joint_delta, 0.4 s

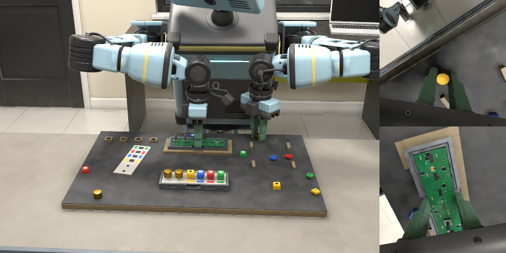R joints 135 26 -98 118 -80 82 2, 403 -64 44, 0 0 -100, 100 -1 0, 41. L joints 132 35 -96 134 96 -84 54, 344 112 32, 0 0 -100, 71 71 0, 19. Torso joints 347. Base. Camera 1578 -5 644, -90 -6 -43, -6 100 -1

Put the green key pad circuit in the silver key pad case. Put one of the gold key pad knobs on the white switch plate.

R491499494501488495502491 L500500500499500500499492 B500500500
